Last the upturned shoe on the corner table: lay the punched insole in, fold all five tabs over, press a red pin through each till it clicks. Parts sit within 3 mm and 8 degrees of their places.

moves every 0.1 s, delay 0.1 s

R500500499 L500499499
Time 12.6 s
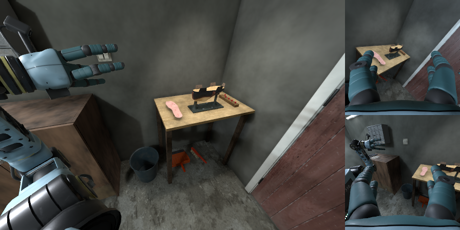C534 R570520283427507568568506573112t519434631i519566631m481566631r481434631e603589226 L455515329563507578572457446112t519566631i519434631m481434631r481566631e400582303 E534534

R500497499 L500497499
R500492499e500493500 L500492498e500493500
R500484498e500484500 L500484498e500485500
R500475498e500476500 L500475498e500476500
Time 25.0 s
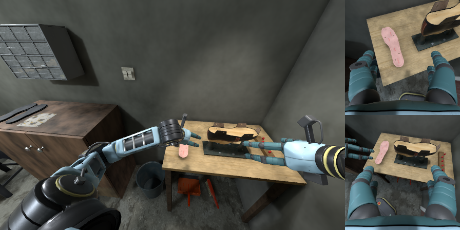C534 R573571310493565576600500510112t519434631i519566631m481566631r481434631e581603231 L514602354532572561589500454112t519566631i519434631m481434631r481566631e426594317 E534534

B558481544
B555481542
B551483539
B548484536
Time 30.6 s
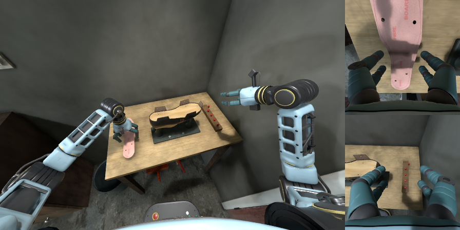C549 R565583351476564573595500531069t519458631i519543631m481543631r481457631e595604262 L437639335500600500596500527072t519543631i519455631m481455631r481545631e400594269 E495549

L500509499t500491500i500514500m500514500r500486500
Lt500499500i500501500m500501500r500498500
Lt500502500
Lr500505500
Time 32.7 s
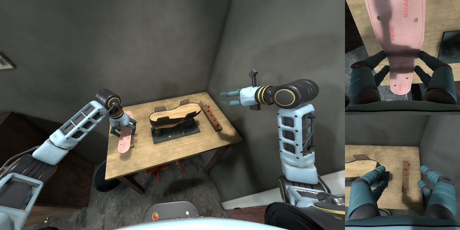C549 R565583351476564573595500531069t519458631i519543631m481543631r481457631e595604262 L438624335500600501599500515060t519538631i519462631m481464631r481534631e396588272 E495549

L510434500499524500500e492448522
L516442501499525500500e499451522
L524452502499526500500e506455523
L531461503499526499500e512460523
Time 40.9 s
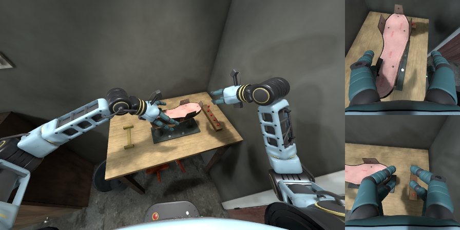C549 R550586357470565570592500539025t519481631i519522631m481522631r481478631e591604268 L492598336566568532543500410112t519566631i519434631m481433631r481566631e393574278 E495549

R461512512501494500500t500502500i500496499m500496499r500504499 L501502495m500502501
R466514510500495500500t500510497i500485495m500485495r500515495 L499497499m500503501
R475518507500496500500t500504499i500494498m500494498r500506498 L494492508m500504501
R482521503t500509497i500486495m500486495r500514495 L487490519m500504501
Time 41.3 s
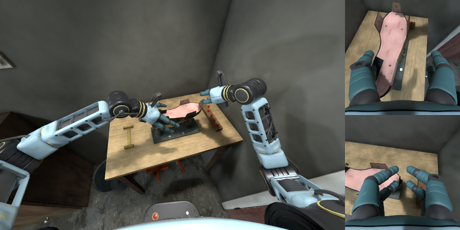C549 R538590361466565568590500544009t519487630i519513629m481513629r481487629e586605273 L493599335566568532543500410112t519566631i519434631m481433631r481566631e393575277 E495549

R486520499t500495502i500505503m500505503r500495503 L478492532m500501501
R485516496 L472495540m500499500
R483511495i500509503 L473498542
R481508494m500506502 L478501539
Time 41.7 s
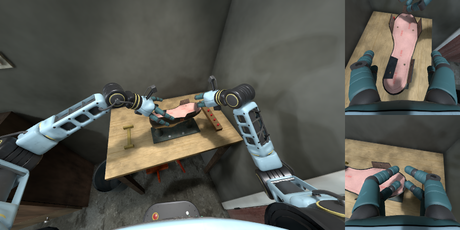C549 R533596361465565568589500546012t519485631i519513630m481514631r481486630e583606272 L486597345566568531543500410112t519566631i519434631m481434631r481566631e393573278 E495549

R484507495m500504501r500498500 L485503532
R487507495 L491505524
R492507496m500501500 L494507516
L496507510
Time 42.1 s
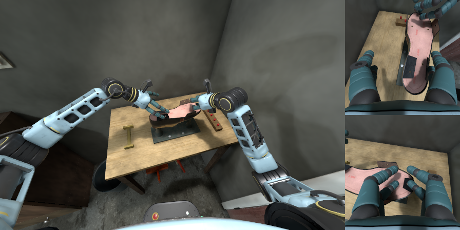C549 R528599360465565568589500546017t519484631i519516631m481520632r481484631e581608271 L482598355566568531543500410112t519566631i519434631m481434631r481568631e396573280 E495549

R498502499m500498499 Lr500497501
R500498500m500497499 L500500501r500496501
R502492500m500496499 L506495497
R505485500m500496499 L515490494501500500500r500495501
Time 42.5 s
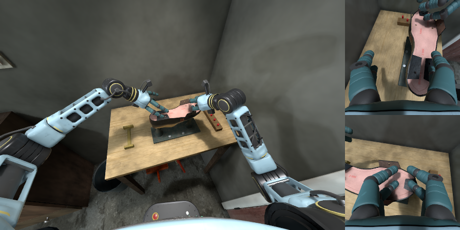C549 R527599360465565568589500546017t519484631i519517631m481519631r481484631e581608270 L481599357566568531543500410112t519566631i519434631m481434631r481568630e397574281 E495549

R510481500500501500500m500498500 L533490490502500498500
R517482499500502500500e508492505 L549491488502500497500r500500501
R525488499500504500500e512493499 L563494487502500496500r500502500
R532494499499505500500 L569497489502500496500
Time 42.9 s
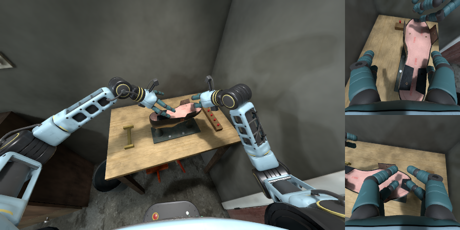C549 R531594360466565568589500545017t519484631i519517631m481516631r481484631e582607272 L491597354567567532543500410112t519566631i519434631m481434631r481565631e399574283 E495549

R537499498499505500500 L571499494502500496500
R539501498499506499500 L569500500
R539502498499506499500 L560501500
R539502499499506499500 L549501497501500499500
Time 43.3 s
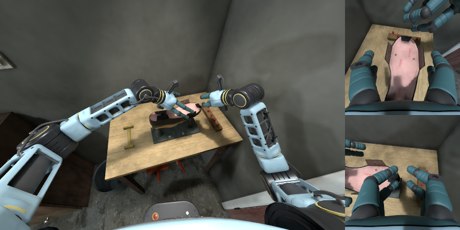C549 R542594360470565569592500540017t519484631i519517631m481516631r481484631e586606269 L512597353570564533543500410112t519566631i519434631m481434631r481566631e411575289 E495549

R538502499499506499500 L534503489
R537504498499506499500 L522504483
R532509497499505499500 L512506482
R527516497 L506507485
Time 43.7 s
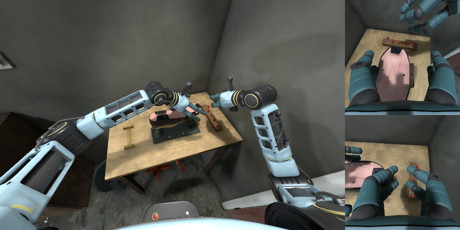C549 R554595360474566570594500534017t519484631i519517631m481516631r481484631e590606265 L523598350570563533543500410112t519566631i519434631m481433631r481566631e420576293 E495549

R520524497 L503506490
R515530496500502500500 L501504495m500503501
R511534496 L498499500
R509536495 L495493504m500504501
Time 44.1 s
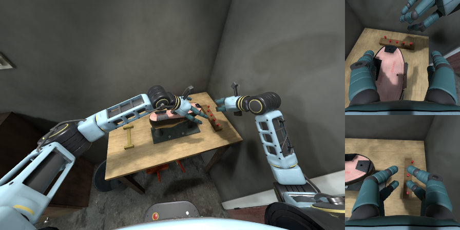C549 R560603359476567570595500532017t519484631i519517631m481516631r481484631e592607259 L525600347570563534543501410112t519566631i519434631m481432630r481566631e420577292 E495549

R508537495 L486491514
R508538495 L478491523
R508538495 L473495530m500499500
R508538496 L474498532m500499500
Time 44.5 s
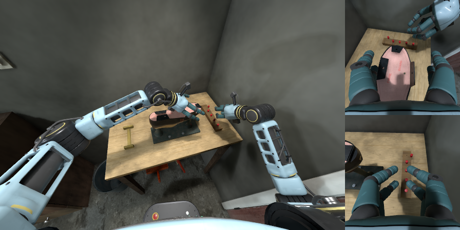C549 R563614358476567571595500531017t519484631i519517631m481516631r481484631e591610252 L521598352570563533543500410112t519566631i519434631m481435631r481566631e419576293 E495549

R508537496 L479502529
R508534496e501501486 L485504524
R507528496e501500489 L490506517
R505520496 L494507510r500499500
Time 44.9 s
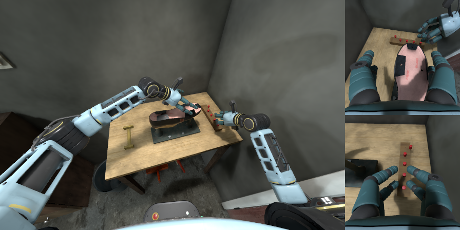C549 R566626357476567571595500531017t519484631i519517631m481516631r481484631e590611246 L515598361570563533543500410112t519566631i519434631m481434631r481568631e419575293 E495549

R503512498 L496505505
L498501502r500496501
R500502499 L499492499
L500483497r500495502
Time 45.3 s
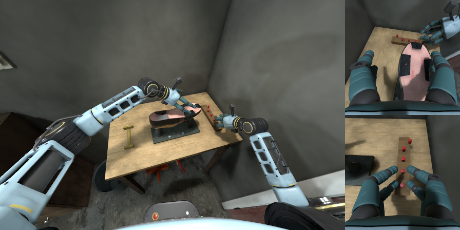C549 R567630357476567571595500531017t519484631i519517631m481516631r481484631e591611244 L514600363570563533543500410112t519566631i519434631m481434631r481569630e419575293 E495549

L500477496
L500477496r500499501
L500483497r500501500
hold
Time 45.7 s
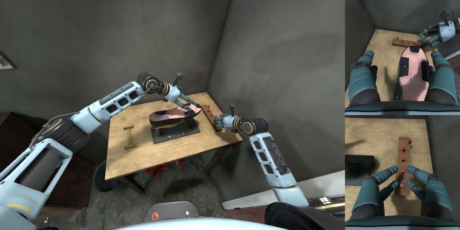C549 R567630357477567571595500531017t519484631i519517631m481516631r481484631e591611244 L514594363570563533543500410112t519566631i519434631m481434631r481565632e419573294 E495549

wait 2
R499499499
hold
L499499498
hold
R498499499
L499499499
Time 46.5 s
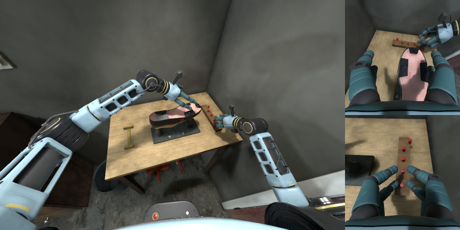C549 R567630357477567571595500531017t519484631i519517631m481516631r481484631e591611244 L514592362570563533543500410112t519566631i519434631m481434631r481566631e419572294 E495549

hold
hold
hold
R499503499
R499507499
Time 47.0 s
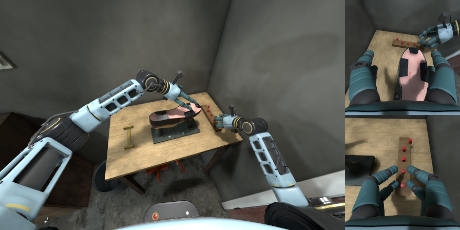C549 R567630357477567571595500531017t519484631i519517631m481516631r481484631e590611244 L514592362570563533543500410112t519566631i519434631m481434631r481566631e419572294 E495549

R499511499
R499513499
R499511498500499499500
R499509498
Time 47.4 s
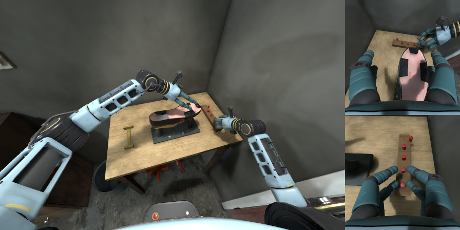C549 R567634357476567571595500531017t519484631i519517631m481516631r481484631e590611243 L514592362570563533543500410112t519566631i519434631m481434631r481566631e419572294 E495549

hold
R499502499500500500500
hold
hold
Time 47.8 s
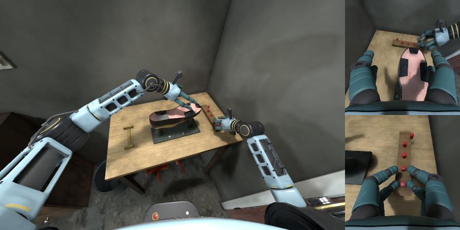C549 R567636357476567570595500532017t519484631i519517631m481516631r481484631e590612243 L514592362570563533543500410112t519566631i519434631m481434631r481566631e419572294 E495549

hold
Rt500493500i500505500m500493498r500506498
Rt500488503i500507502
Rt500488502r500506498
Rt500488501i500507501m500494497r500506498
Rt500488501i500507501m500494498
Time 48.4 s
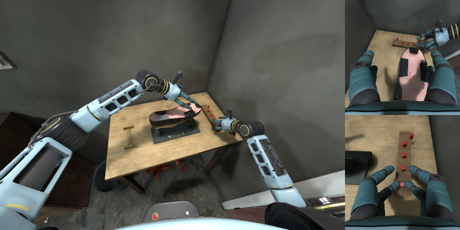C549 R567636357476567570595500532032t519473633i519522632m481512630r481487630e589612243 L514592362570563533543500410112t519566631i519434631m481434631r481566631e419572294 E495549

Rt500488501i500507501
Rt500488500i500507501
Rt500488499i500507501
Rt500488499i500507500
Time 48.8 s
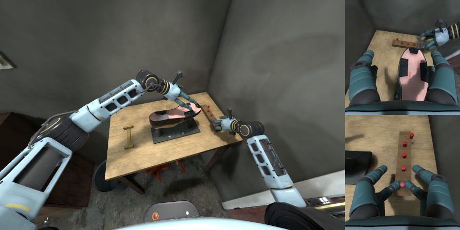C549 R567636357476567570595500532054t519459634i519529633m481512630r481487630e589612243 L514592362570563533543500410112t519566631i519434631m481434631r481566631e419572294 E495549

hold
hold
hold
hold
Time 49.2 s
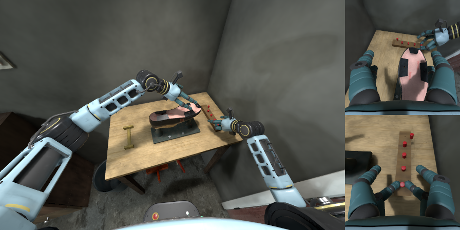C549 R567636357476567570595500532072t519447633i519536633m481512630r481487630e589612243 L514592362570563533543500410112t519566631i519434631m481434631r481566631e419572294 E495549

R499494499 L485495498
R499489499 L470490498
R498478500500499500500 L454487497500498500500
R497469501500497500500 L444487496499496501500
R495457503500494500500 L438489495499494502500
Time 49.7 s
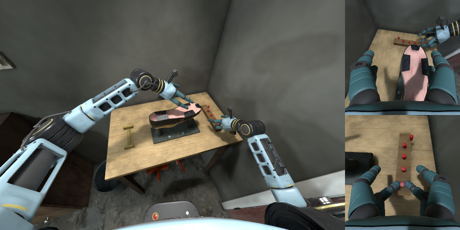C549 R566633357476567570595500532072t519447633i519536633m481512630r481487630e590611243 L507590362570563534543500410112t519566631i519434631m481434631r481566631e414571292 E495549

R494447505500492500500 L436492495498492502500
R492438507500489500500 L435493494498490503500
R489433508500487500500 L435494494498490503500
R482433508500486500500 L435495494498489503500
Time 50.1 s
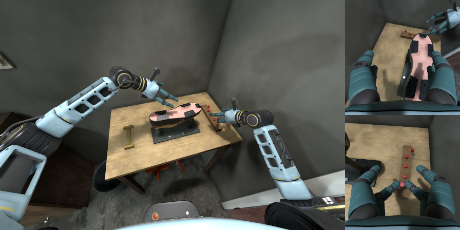C549 R565619358471567568592500539073t519447633i519536633m481512630r481487630e594608250 L489587361566565538550500414112t519566631i519434631m481434631r481566631e401570286 E495549

R473437506500486500500 L436495494498490503500
R461446504500487500500 L437495494497490503500
R450455502501488500500 L440495494498490503500
R440467499501488500500 L451495495498492502500
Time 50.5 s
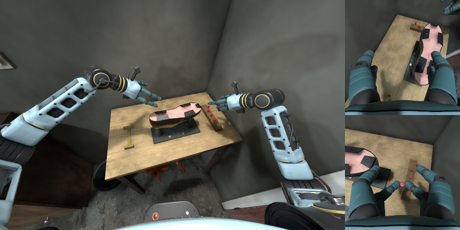C549 R558599361462567563586500552073t519447633i519536633m481512630r481487630e596603263 L469586360559567544560500420112t519566631i519434631m481434631r481566631e390568277 E495549

R433477495501488500500 L464497496499494502500
R429487491500488500500 L479498497
R428493488500489501500
R427498486500489501500
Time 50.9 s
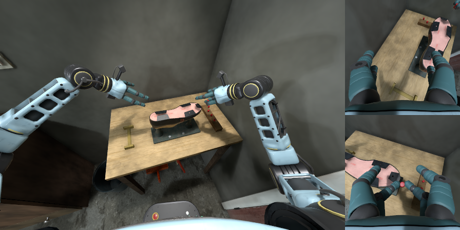C549 R538591360455567558579499562073t519447633i519536633m481512630r481487630e591601274 L456585359555569547565500424112t519566631i519434631m481434631r481566631e385566271 E495549

R426500485500489501500
R425501484500489501500
R425502484500489501500
R425502483500489501500
